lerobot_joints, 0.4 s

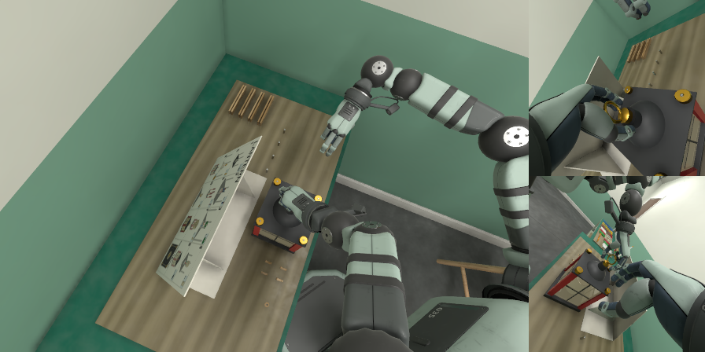R joints 112 23 48 55 -13 -83 -89, 556 -91 290, -11 29 -95, -34 89 31, 40, tips 12 13 104, 20 65 105, 5 65 105, -8 34 55. L joints 146 5 45 122 48 6 21, 480 68 238, 6 0 -100, -99 -8 -6, 39, tips 13 -13 104, 20 -65 105, 5 -65 105, -8 -34 55. Torso joints 725. Base. Camera 388 274 880, 28 -27 -92, -53 -85 8
{"right_j1.pos": 112.0, "right_j2.pos": 23.3, "right_j3.pos": 48.1, "right_j4.pos": 55.1, "right_j5.pos": -12.6, "right_j6.pos": -83.1, "right_j7.pos": -88.7, "right_grip.pos": 49, "right_thumb_x.pos": 12.2, "right_thumb_y.pos": 13.2, "right_thumb_z.pos": 104.3, "right_index_x.pos": 20.4, "right_index_y.pos": 65.4, "right_index_z.pos": 105.0, "right_middle_x.pos": 4.9, "right_middle_y.pos": 65.3, "right_middle_z.pos": 104.9, "right_ring_x.pos": -8.3, "right_ring_y.pos": 33.6, "right_ring_z.pos": 55.2, "left_j1.pos": 146.4, "left_j2.pos": 5.1, "left_j3.pos": 45.3, "left_j4.pos": 121.8, "left_j5.pos": 47.7, "left_j6.pos": 6.0, "left_j7.pos": 21.2, "left_grip.pos": 49, "left_thumb_x.pos": 12.7, "left_thumb_y.pos": -13.2, "left_thumb_z.pos": 104.3, "left_index_x.pos": 20.3, "left_index_y.pos": -65.3, "left_index_z.pos": 105.0, "left_middle_x.pos": 5.4, "left_middle_y.pos": -65.3, "left_middle_z.pos": 105.0, "left_ring_x.pos": -8.1, "left_ring_y.pos": -33.9, "left_ring_z.pos": 55.2, "t1.pos": 725.4, "forward.pos": 0.0, "left.pos": 0.0, "turn_left.pos": 0.0}

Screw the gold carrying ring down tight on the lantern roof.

{"right_j1.pos": 112.0, "right_j2.pos": 23.3, "right_j3.pos": 48.1, "right_j4.pos": 55.2, "right_j5.pos": -12.6, "right_j6.pos": -83.0, "right_j7.pos": -88.7, "right_grip.pos": 49, "right_thumb_x.pos": 12.3, "right_thumb_y.pos": 13.2, "right_thumb_z.pos": 104.4, "right_index_x.pos": 20.3, "right_index_y.pos": 64.9, "right_index_z.pos": 105.0, "right_middle_x.pos": 4.9, "right_middle_y.pos": 65.4, "right_middle_z.pos": 104.9, "right_ring_x.pos": -8.8, "right_ring_y.pos": 33.9, "right_ring_z.pos": 55.3, "left_j1.pos": 142.7, "left_j2.pos": -11.3, "left_j3.pos": 48.3, "left_j4.pos": 106.3, "left_j5.pos": 66.6, "left_j6.pos": -16.8, "left_j7.pos": 52.6, "left_grip.pos": 50, "left_thumb_x.pos": 12.9, "left_thumb_y.pos": -13.8, "left_thumb_z.pos": 104.3, "left_index_x.pos": 20.3, "left_index_y.pos": -65.3, "left_index_z.pos": 105.0, "left_middle_x.pos": 5.4, "left_middle_y.pos": -65.3, "left_middle_z.pos": 105.0, "left_ring_x.pos": -8.1, "left_ring_y.pos": -33.9, "left_ring_z.pos": 55.1, "t1.pos": 726.0, "forward.pos": 0.0, "left.pos": 0.1, "turn_left.pos": 0.0}
